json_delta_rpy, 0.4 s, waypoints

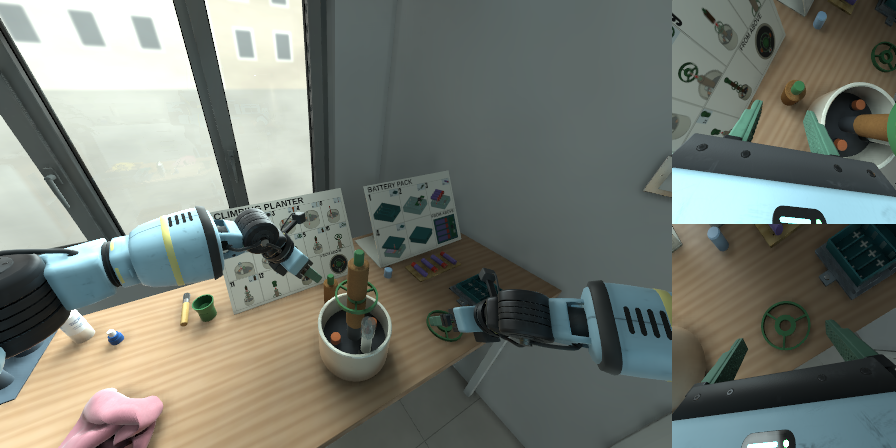R 549 -302 70, 56 5 -83, 8 -100 0, 110. L 638 71 150, 36 -41 -84, -75 -66 0, 58. Base. Camera 190 0 566, 86 0 -52, 0 -100 0

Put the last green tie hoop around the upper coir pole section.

{"right": {"position": {"x": 30.2, "y": 2.6, "z": -54.0}, "rotation": {"roll": 0.0, "pitch": -0.1, "yaw": 0.0}}, "left": {"position": {"x": -1.0, "y": -1.0, "z": 0.0}}}
